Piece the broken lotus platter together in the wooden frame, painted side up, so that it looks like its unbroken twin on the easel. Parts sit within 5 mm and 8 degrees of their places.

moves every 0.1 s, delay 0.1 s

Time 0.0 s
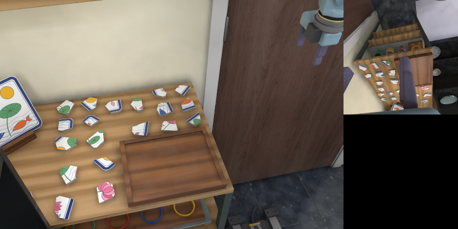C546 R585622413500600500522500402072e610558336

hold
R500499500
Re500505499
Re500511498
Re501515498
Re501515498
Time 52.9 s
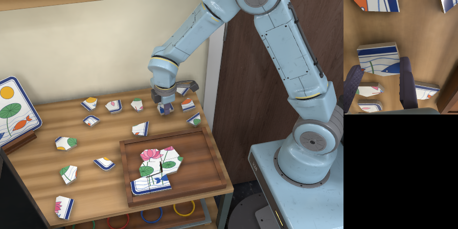C546 R493692439500600500542500409055e547582428

R501479476500516500500
R502486464500526500500e507489476
R503494454500533500500e503492472
R503498449500537500500e501494469
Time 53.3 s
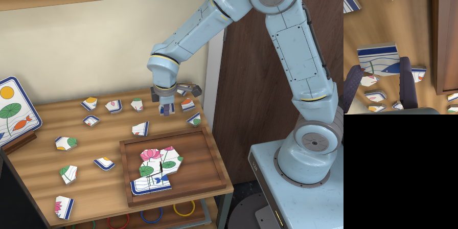C546 R494684427500600500513500401055e552577420

R503500445500539500500
R503500446500539499500
R503500446500539500500
R503500447500539500500
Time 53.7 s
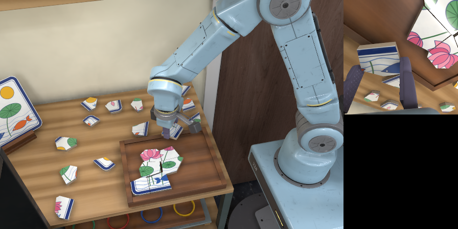C546 R495684403500600500456500410055e552575406

R504500446500540500500
R503503447499538500500
R502505451499535500500
R501506465500526500500
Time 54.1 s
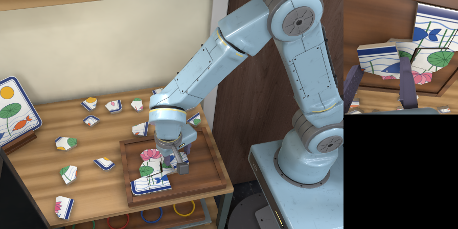C546 R496685380500600500414500449055e552575392

R501506479500516500500
R501503492
hold
R500500500500500500500
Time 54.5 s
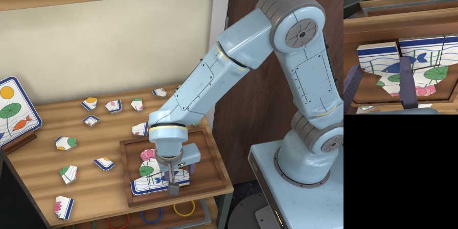C546 R497687372500600500406500467055e551576385

R500500500
hold
hold
hold
R500502501499501500500
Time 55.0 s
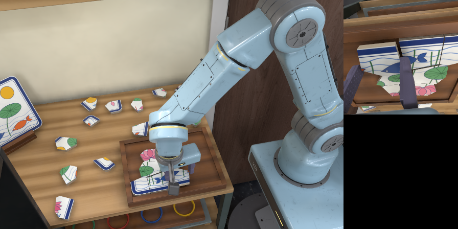C546 R497687372500600500405500467055e551576385

R500503502499502500500
R500504501
R500505500
R499504501
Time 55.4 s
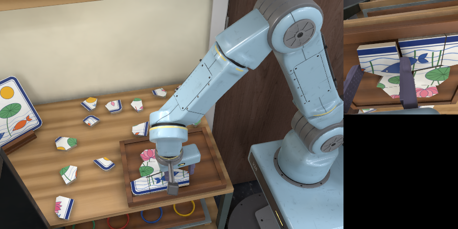C546 R497688372500600499405499469055e550577385

R498502502
R498501502
R499502501500500501500
R500502500499500504500
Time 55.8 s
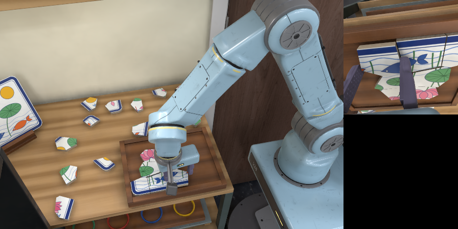C546 R496690373500600499405499469055e549577385

R500501499498500506500
R500500499498500505500
hold
hold
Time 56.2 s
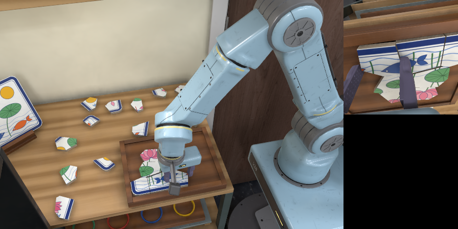C546 R496690373493600497405492469055e550576385

hold
R500500500500500500510
R500500500500500500504
R499498500
R499496500
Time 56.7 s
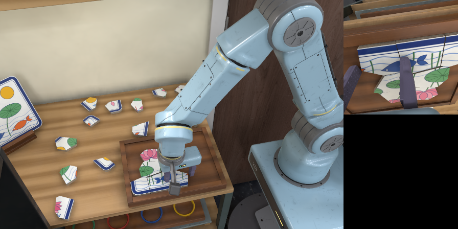C546 R496690373493600497405492469059e550576386

R496494500500497500500
R490492500500492500500
R479492501501482499500
R467493501501471499503
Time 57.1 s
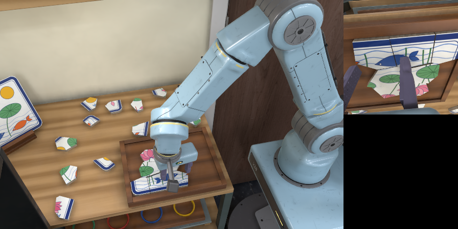C546 R493687373493600496408492461059e551576386

R455495501501462499500
R449498502501456499500
R446500502501453499500
R446501502502453499500
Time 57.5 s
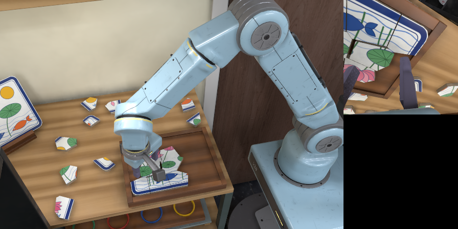C546 R473685374498600495447495416062e539583391

R448500502502454500500
R448500501501455501500e464536514
R451501502501458501500e466538513
R453502502501459501500e468540506
